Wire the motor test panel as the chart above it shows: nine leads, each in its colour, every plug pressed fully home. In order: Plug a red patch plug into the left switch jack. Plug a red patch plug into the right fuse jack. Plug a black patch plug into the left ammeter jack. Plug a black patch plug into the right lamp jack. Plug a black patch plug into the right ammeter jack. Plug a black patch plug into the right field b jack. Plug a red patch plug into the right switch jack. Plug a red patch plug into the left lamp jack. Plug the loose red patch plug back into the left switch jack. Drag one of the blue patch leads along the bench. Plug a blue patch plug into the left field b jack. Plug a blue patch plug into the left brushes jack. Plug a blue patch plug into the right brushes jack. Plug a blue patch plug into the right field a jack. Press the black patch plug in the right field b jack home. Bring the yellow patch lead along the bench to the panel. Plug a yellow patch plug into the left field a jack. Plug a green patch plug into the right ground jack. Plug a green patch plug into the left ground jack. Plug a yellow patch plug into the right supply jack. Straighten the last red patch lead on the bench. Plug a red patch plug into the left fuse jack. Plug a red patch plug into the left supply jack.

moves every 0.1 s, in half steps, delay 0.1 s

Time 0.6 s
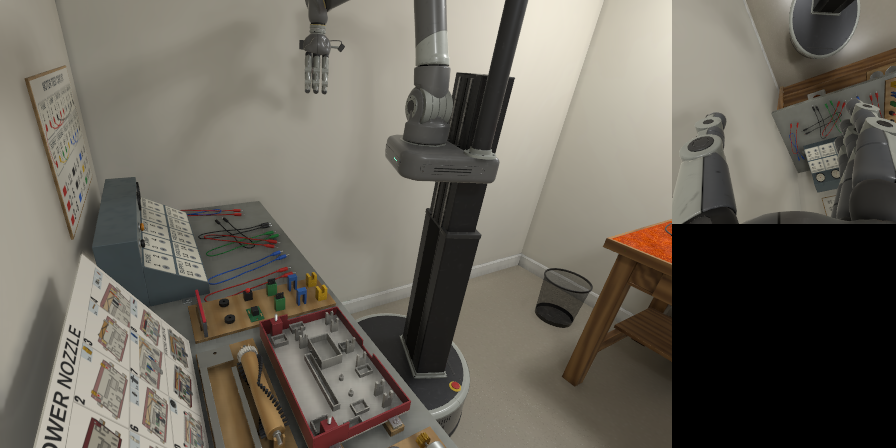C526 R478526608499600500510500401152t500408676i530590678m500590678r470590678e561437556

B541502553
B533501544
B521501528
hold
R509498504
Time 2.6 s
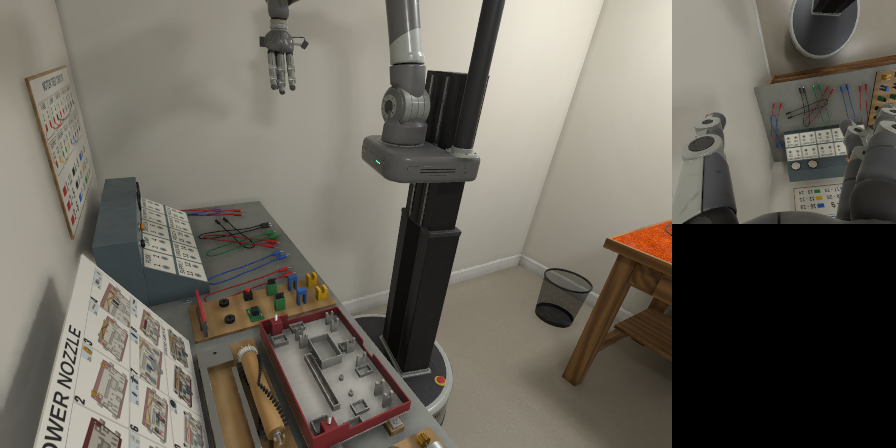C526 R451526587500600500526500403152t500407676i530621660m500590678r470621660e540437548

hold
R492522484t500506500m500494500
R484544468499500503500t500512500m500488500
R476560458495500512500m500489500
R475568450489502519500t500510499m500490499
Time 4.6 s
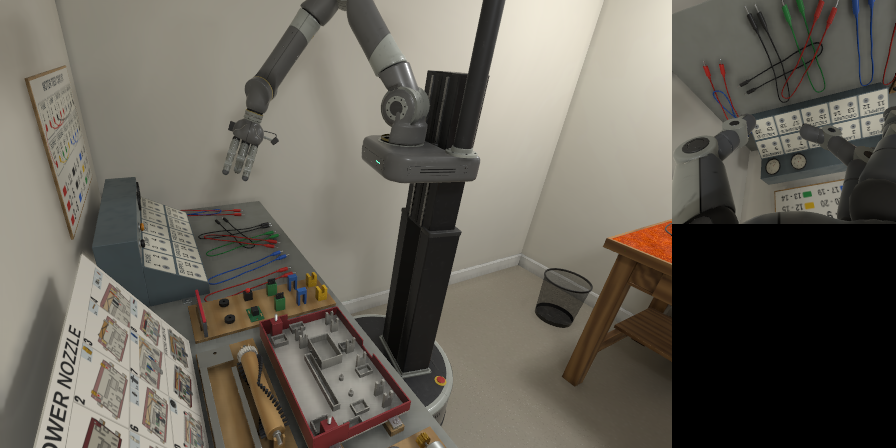C526 R421595542473595485518490402054t500451675i530625656m500528660r470625656e505453561

R463572458514506475500t500511485m500495500e408558444
R464572460514506475500t500511489m500495500e412564437
R469566466513506478500t500508494m500496500e423564443
R476556474511504481500t500507498e440560452
R484544481507502487500t500506501e459548467
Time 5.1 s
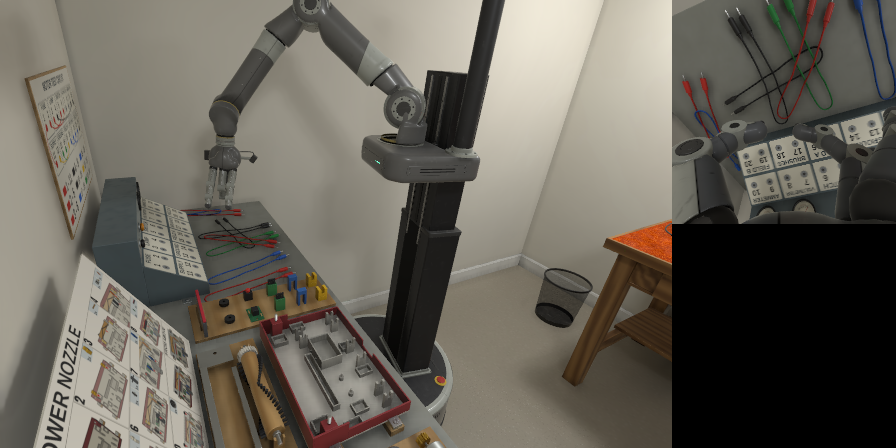C526 R412615532496600497511497401029t500468657i530625656m500521660r470625656e481470547

R489534488506502495500t500507501e474534480
R495516494e488516490
R499504498500500500500t500505500e498502496
Rt500500499i500500501m500497499r500500501e500498500
Rt500503498i500498503m500492497r500498503
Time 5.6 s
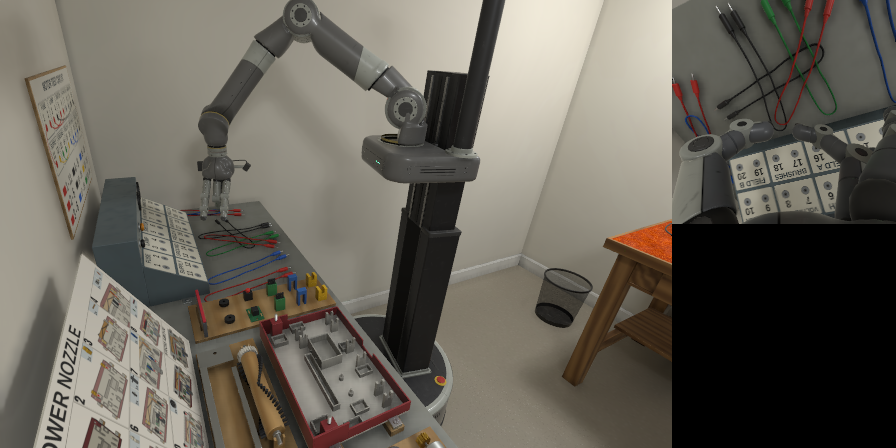C526 R410621529500600500510500400022t500475658i530625656m500520660r470625656e475478542

R500498500500502500500t500501499i500499501m500497499r500499501
R500486504502508499500t500505498i500496504m500494497r500496504
R502474508504516498500t500501501i500502498m500505502r500502498
R504474507505526497500
R504480507505532497500i500503497r500503497
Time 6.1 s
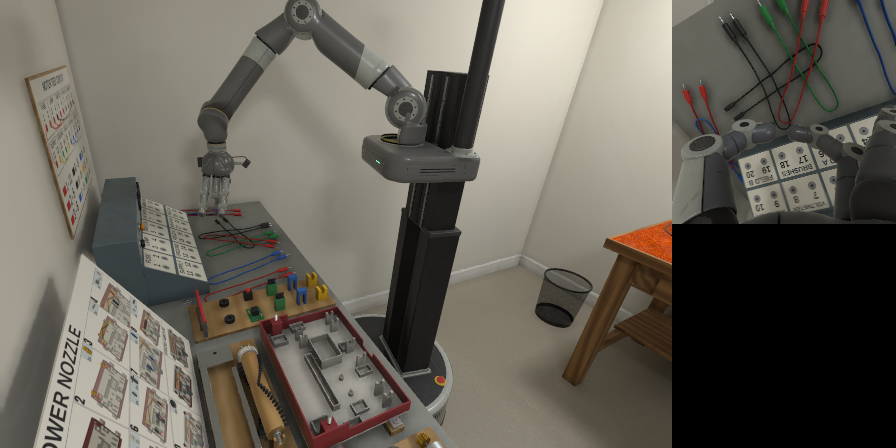C526 R410617531501600502500502400015t500478657i530622659m500516659r470622659e476476541

R505484504508534498500
R506486504510534497500
R510488502510534497500
R510492502508534498500
R510494502508534498500
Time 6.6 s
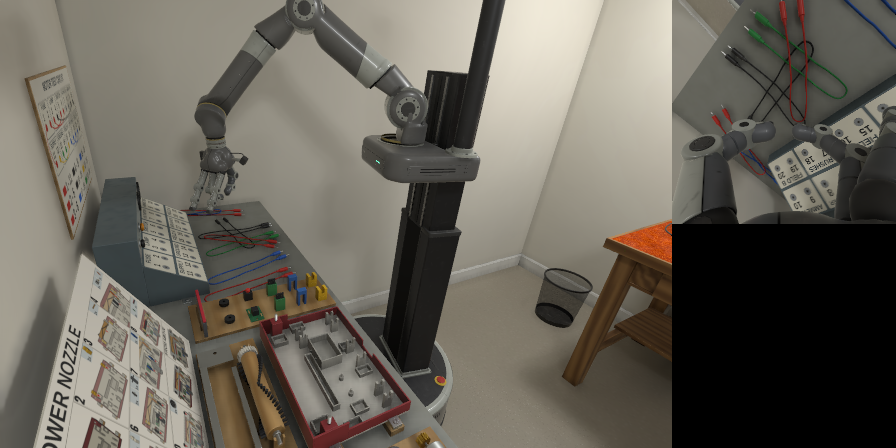C526 R412613532505600508468510406019t500478658i530624657m500520660r470624657e477473534

R510494502510534497500
R511496499511534499500
R513498498509534500500
R513498500509534500500
R513498500509534500500
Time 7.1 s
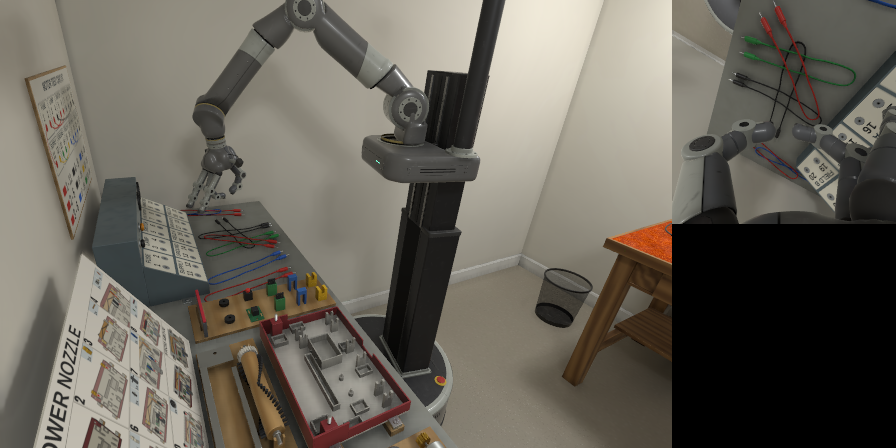C526 R415612532509599514438517423019t500478658i530624657m500520660r470624657e478473526

R514500497509532500500
R514502497512532501500
R514502497512534501500
R515502494510534502500
R515502494510534502500
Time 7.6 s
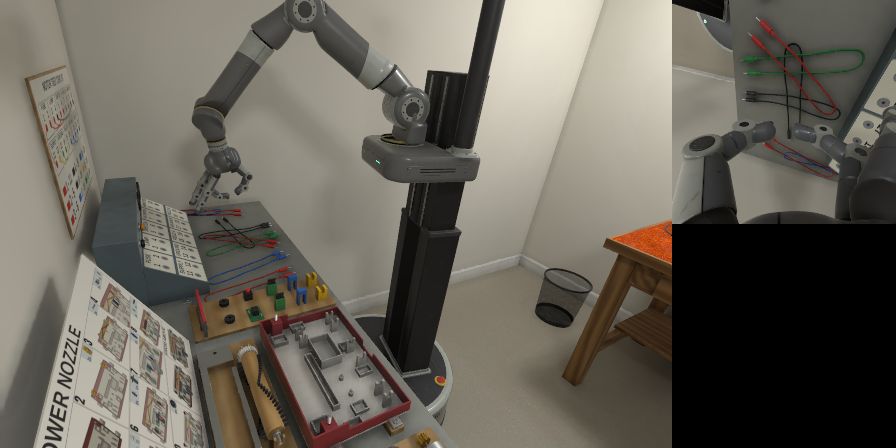C526 R419612532514597520417523449019t500478658i530624657m500520660r470624657e478474519

R516504496510534502500
R515504494510534502500
R515504494510534502500
R517504494508534503500
R517506494508532503500
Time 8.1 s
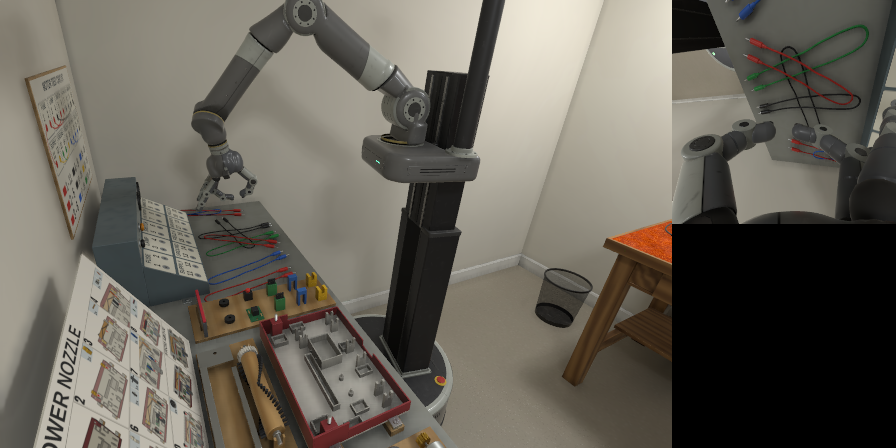C526 R424613530519595523405524482019t500478658i530624657m500520660r470624657e478475512

R517506494511532503500
R518506491511534503500
R519506493508534503500
R519508493508534503500
R519508493511534503500
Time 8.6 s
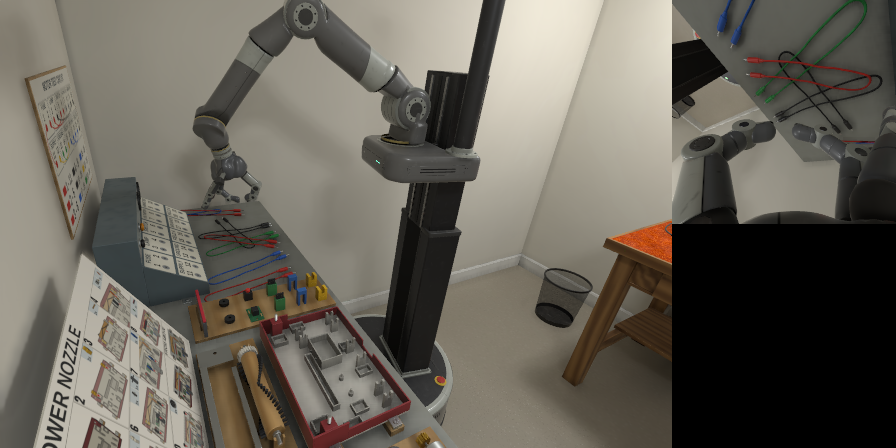C526 R429615528524594524404521516019t500478658i530624657m500520660r470624657e479477506

R520508490509532504500
R520508492508532503500
R519508493508534503500
R518510491509534504500
R520510490509534504500
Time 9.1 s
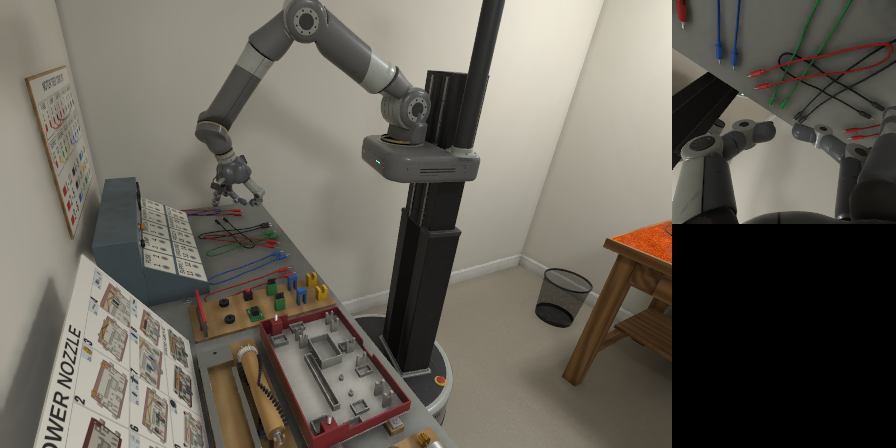C526 R434617526529593524414514549019t500478658i530624657m500520660r470624657e479479501

R520510490508534503500
R518510491510534502500
R520510490510534502500
R521510489509534504500
R520512490509532504500
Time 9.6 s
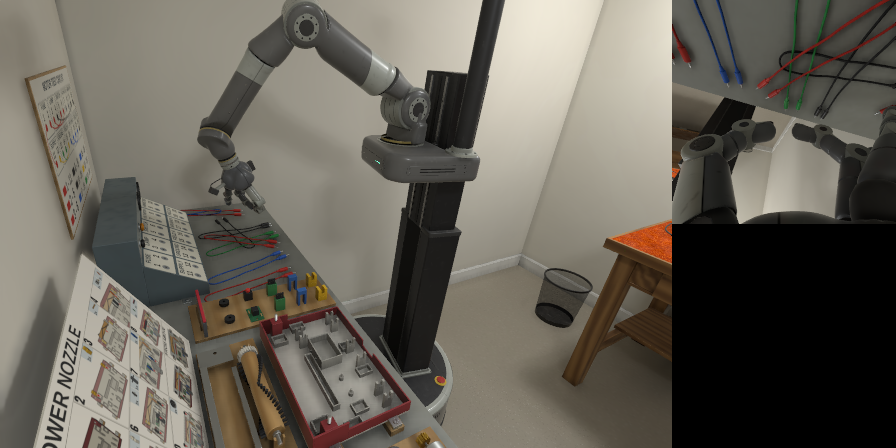C526 R440620523534592522435506576019t500478658i530624657m500520660r470624657e480482496

R518512491508532503500
R518512491510534502500
R520512490510534502500
R520512490508534503500
R518514491510534502500
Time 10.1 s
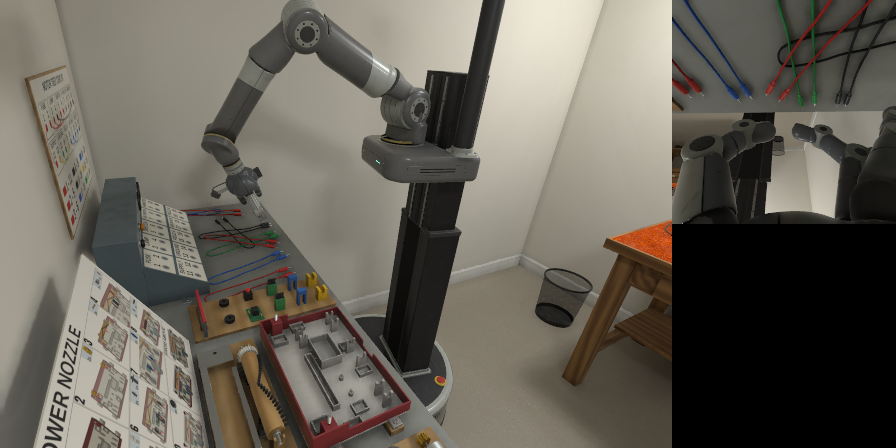C526 R445624520538591518463497593019t500478658i530624657m500520660r470624657e480485491

R516516492510532502500
R513514491510532502500
R510512493508528503500
R507510496507522501500
R504508500507518501500
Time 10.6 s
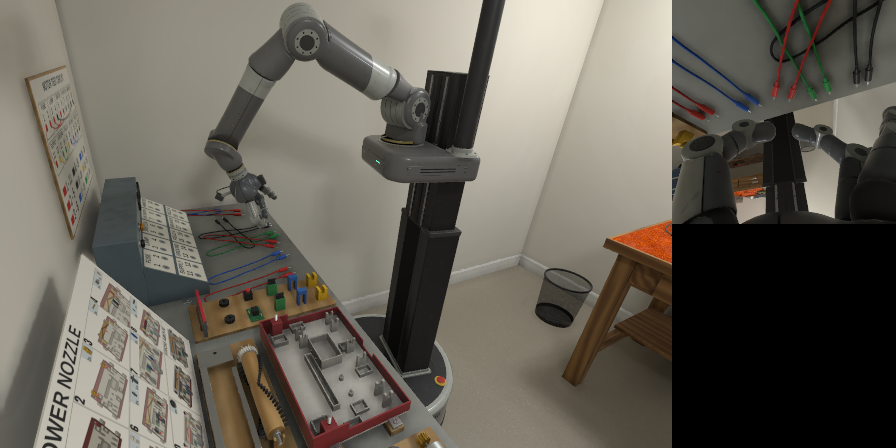C526 R449627518541590515492487599019t500478658i530624657m500520660r470624657e480488487

R502506499505514502500
R502504499
hold
hold
R500504500499500498500
R502522499498504487500
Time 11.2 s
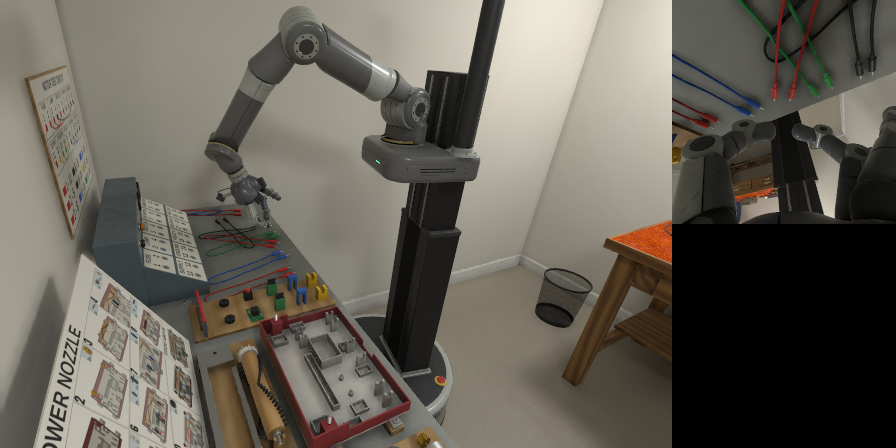C526 R450629518542590514500484599019t500478658i530624657m500520660r470624657e480490486

R503542501500508478500
R499550503500510473500
R502550499497510472500
R504550500497510472500
R503550501499510476500
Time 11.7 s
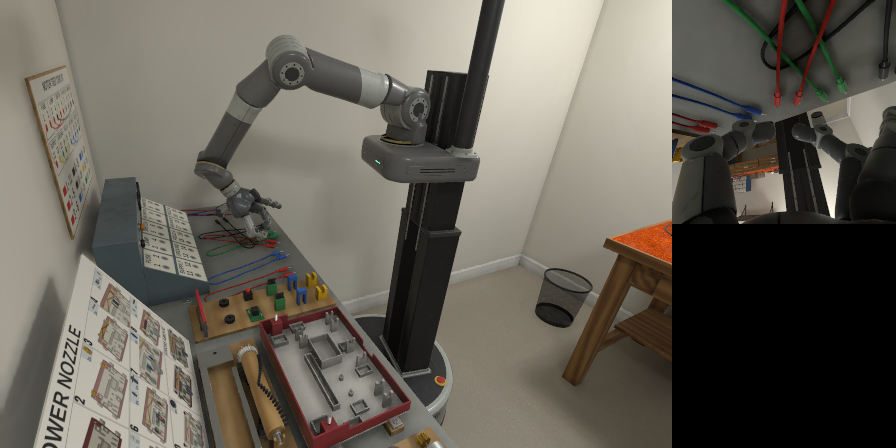C526 R450639517560580510504485599019t500478658i530624657m500520660r470624657e470508491

R500544500499506485500
R500532500
R502522499
R502518499
R500514500
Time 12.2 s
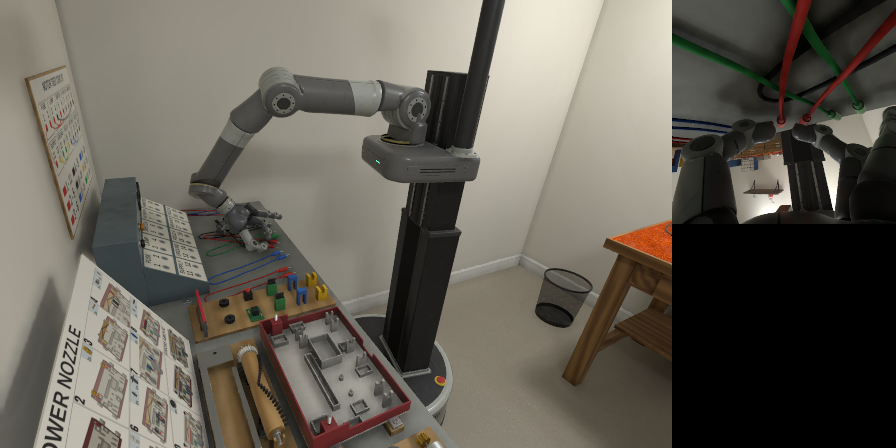C526 R451649517569572507506484599019t500478658i530624657m500520660r470624657e465524496

R498508501
hold
Rt500505501m500495500
hold
R499506503t500505501m500495500
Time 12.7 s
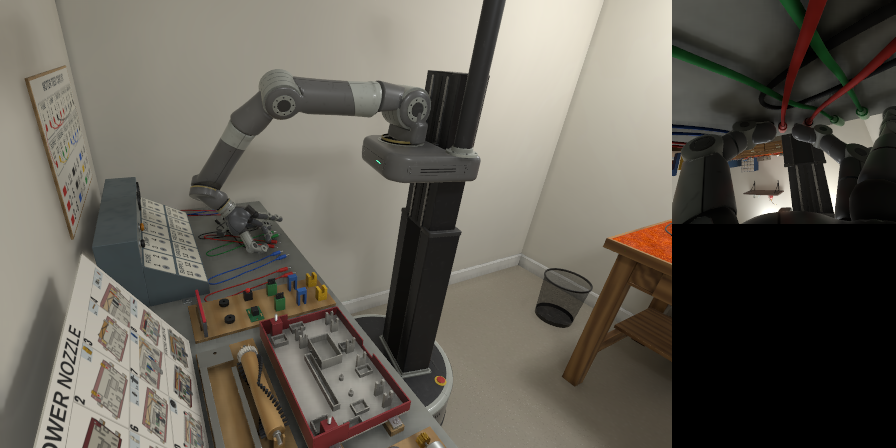C526 R451650517569572506507485599017t500479657i530624657m500519660r470624657e465525496

Rm500495500
Rt500503501m500495500
Rm500495500
Rt500498500m500499499
Rt500500499i500497503m500497497r500497503
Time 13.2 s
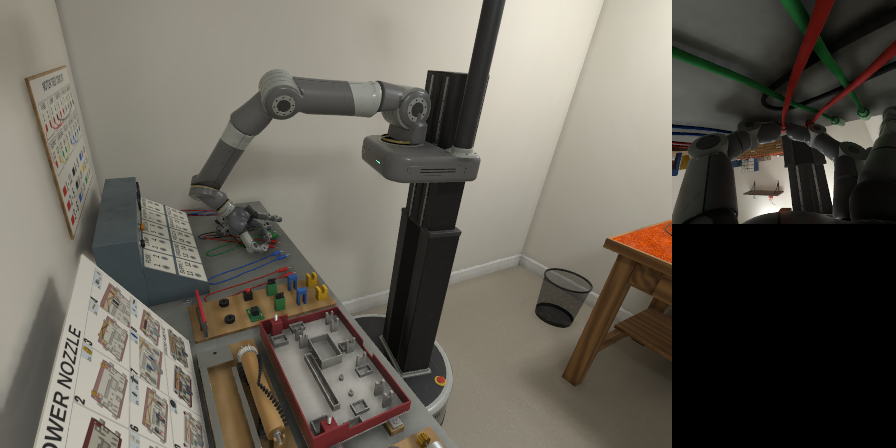C526 R451651517569572506507485599006t500484657i530624657m500513661r470624657e465525496

Ri500493506m500496497r500493506
Rt500502500
R502500504i500492506r500492506
R502492504i500492506r500492506
R501484502i500492506r500492506
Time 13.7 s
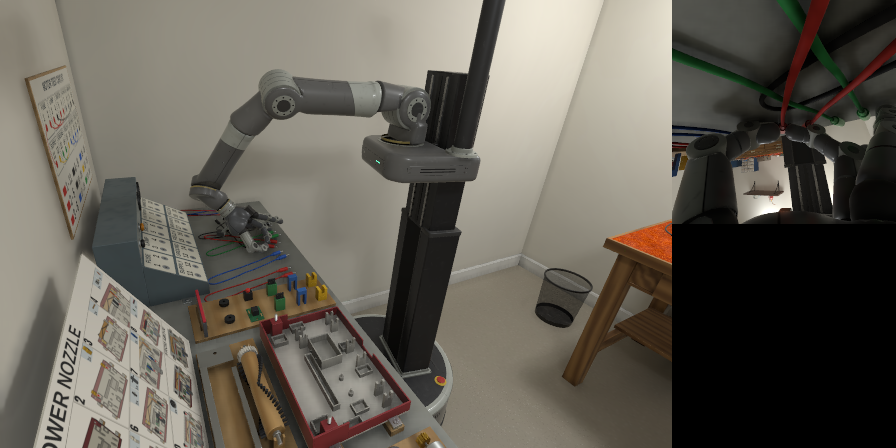C526 R451651517569572506507485599005t500483657i530618662m500512659r470617663e465525496

R500478500t500503499i500492505m500496499r500492505
R500476500t500502500i500493504m500498500r500494504
R498472501i500496502r500498501
R498476501t500501499i500499500
Rt500502499i500502499m500497499
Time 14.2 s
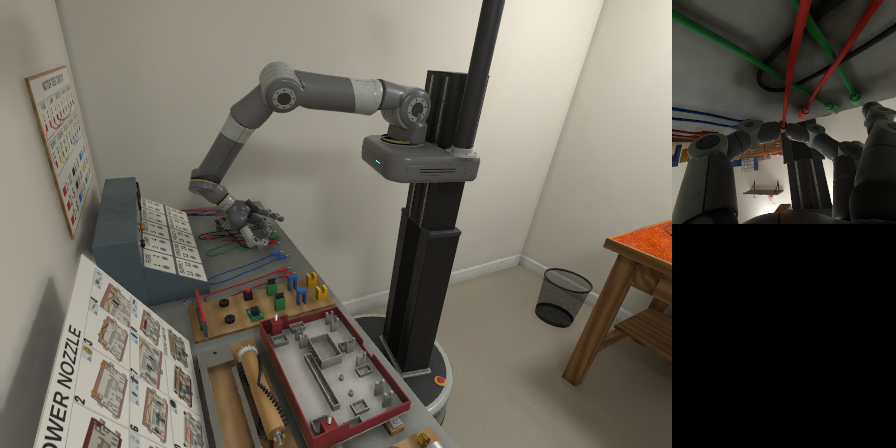C526 R451645517569572507506485599005t500484658i530607670m500512660r470607670e466520496

Rr500502499
hold
Ri500501499
R502498499t500504498m500495497
Rt500506497i500497502m500491496r500498501
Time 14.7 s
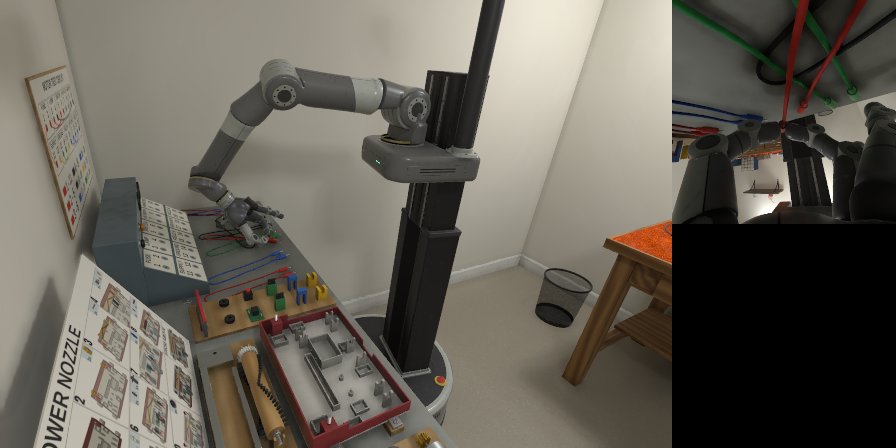C526 R451643517569572507506484599005t500484658i530609669m500511660r470610669e466519495

R500494500t500507496i500493504m500490495r500496502
R500490500i500492505r500494503
R500484500i500492505m500489494r500493504
R500478500i500492504r500492504
R498472501501502506500r500492504
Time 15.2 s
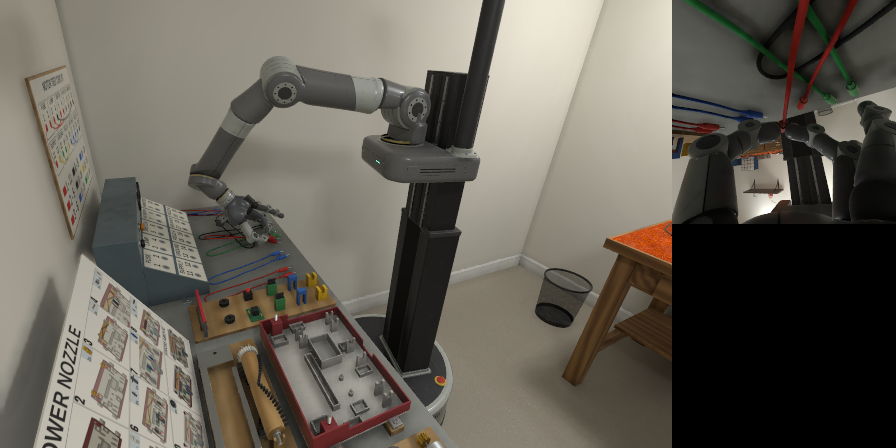C526 R451641517569572507507485599004t500484658i530602673m500511660r470604672e466517495

R495468498505504518500
R493468495507504528500i500498501r500496502
R492472493507506532500t500508496m500488494
R490478494507506535500t500510494m500486492
R487480493507506535500t500511494m500484491
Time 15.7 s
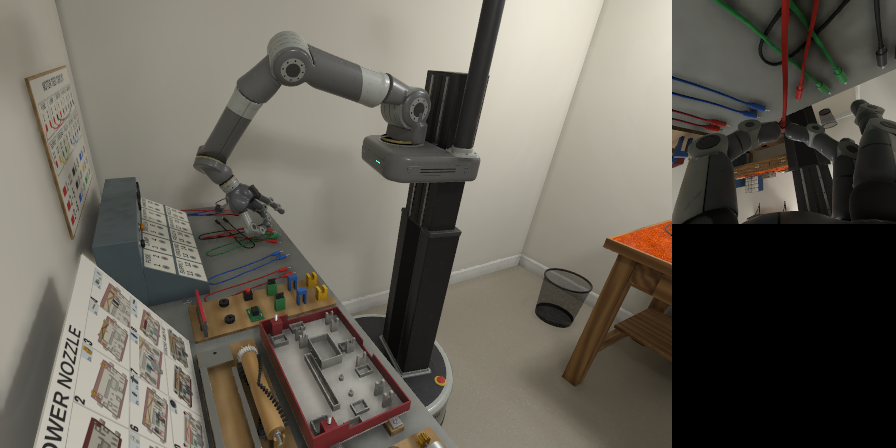C526 R449633516555583507514482598004t500484658i530595676m500511660r470596676e473501490

R487482491506506533500t500512493m500482489r500499500
R486482489506506533500t500513491m500480487
R484482490507508535500t500513492i500499500m500481488
R484484490507508535500t500513491m500480487
R484484490504508534500t500515490m500478485
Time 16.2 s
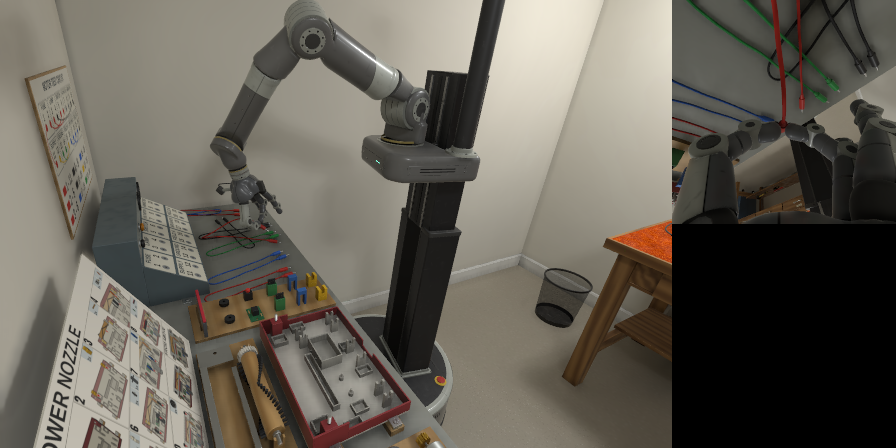C526 R445629514525596509526484595004t500484658i530595676m500511661r470594676e485486483

R481484489504508534500
R478484489504508534500t500513491m500480487
R478484487502508535500t500514491m500479487
R475484486502510535500t500515490m500478485
R473484487502510535500
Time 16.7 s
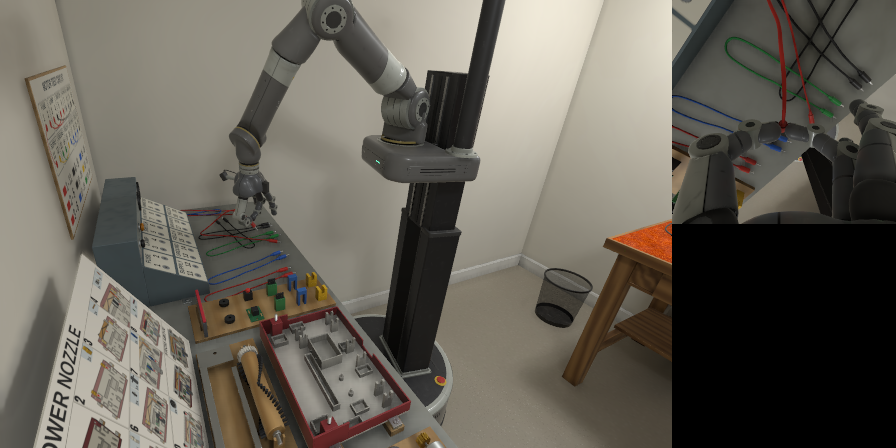C526 R438625511494599512538491592004t500484658i530594676m500511661r470594676e495475480

R471484483502510535500
R469482482502512535500
R466484482501512533500
R464484482501512533500
R459482481501512533500
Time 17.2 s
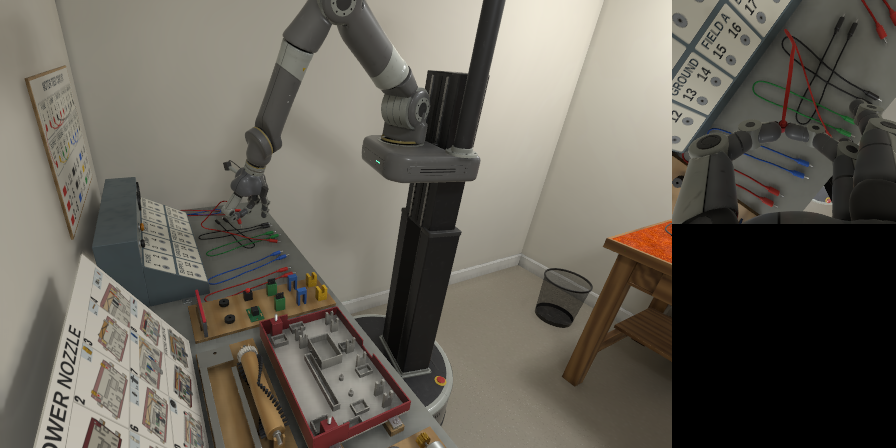C526 R429620507464592516548504587004t500484658i530594676m500512661r470594676e497468485

R453480474499512534500
R450484472500510536500t500513491m500480487
R448486473502510535500t500515490m500478486
R443488473504512534500
R441492472507512535500
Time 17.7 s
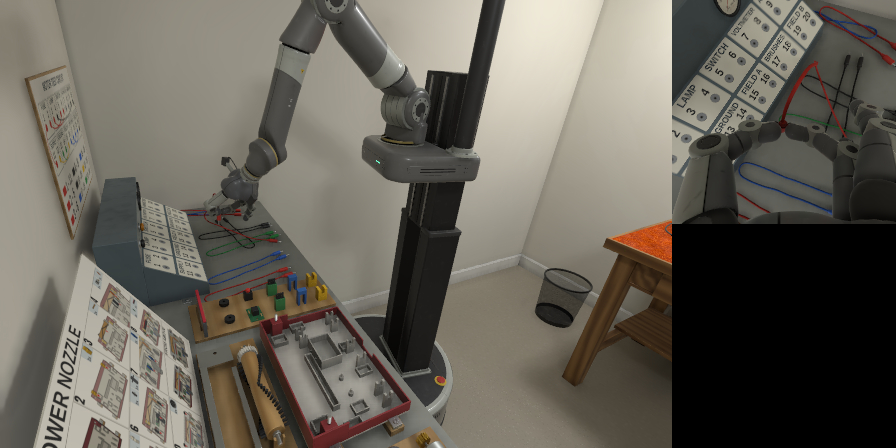C526 R416615500439576522554520582004t500484658i530594676m500512661r470594676e493470489

R440496470508510534500
R439500468510508533500
R438506471513506534500
R438514471515506533500
R445520472517504529500
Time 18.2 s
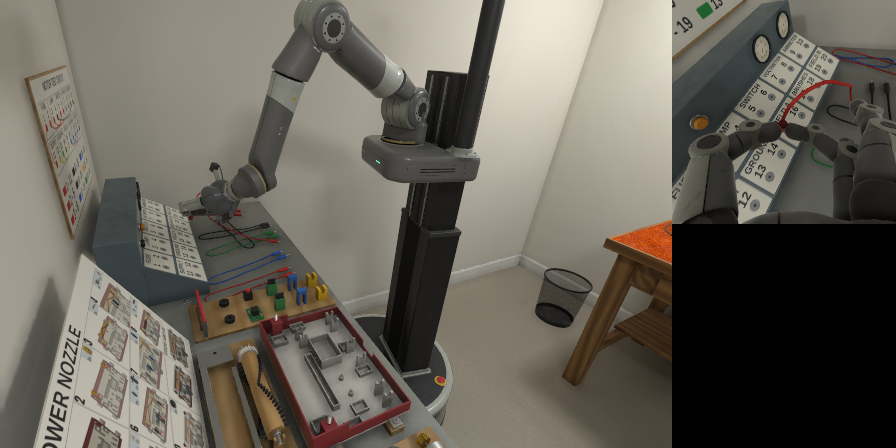C526 R398613493421552533554531579004t500484658i530594676m500512661r470594676e491486474

R455524478517504525500
R464528482512502519500
R473532487507500510500
R482526491
Rt500513491m500480487
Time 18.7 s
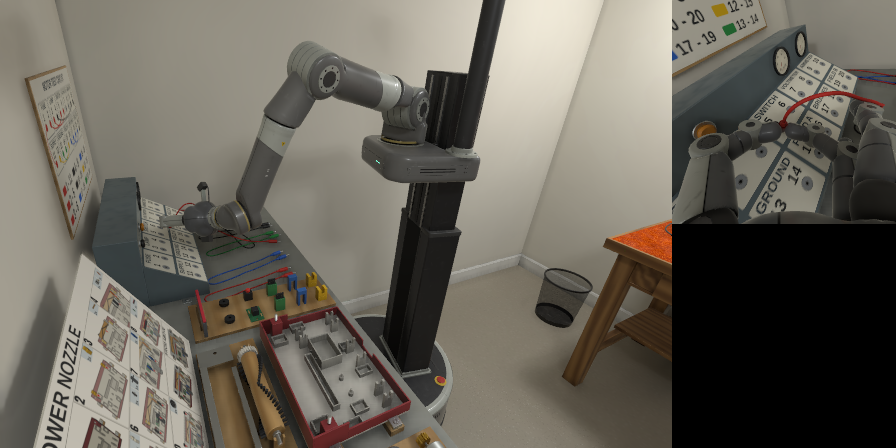C526 R386620487415532541551531580004t500485658i530594676m500512661r470594676e489509464

Rt500512492m500482489r500499501
Rt500509494i500498501m500487493r500497501
Rt500507495m500489494r500498501
Ri500499501r500499500
Ri500501500r500501500
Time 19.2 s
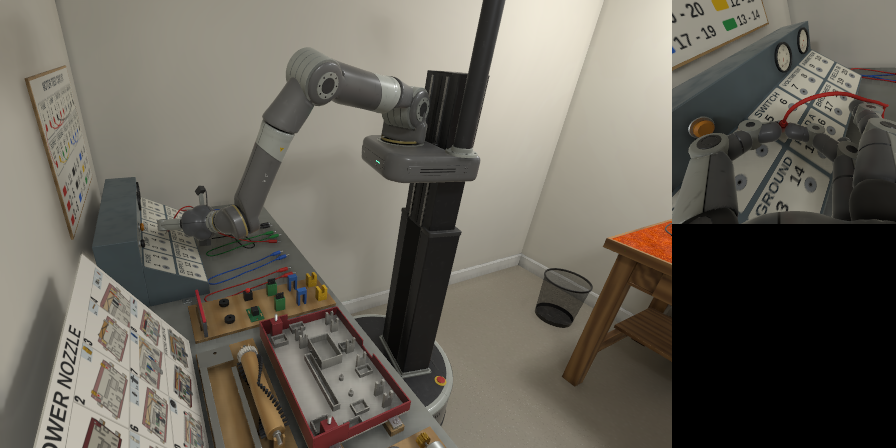C526 R386621487414531541550531581004t500485658i530593677m500512661r470592677e489511464

hold
hold
R492496506
R486492512
R485496510t500507496m500487493r500501499
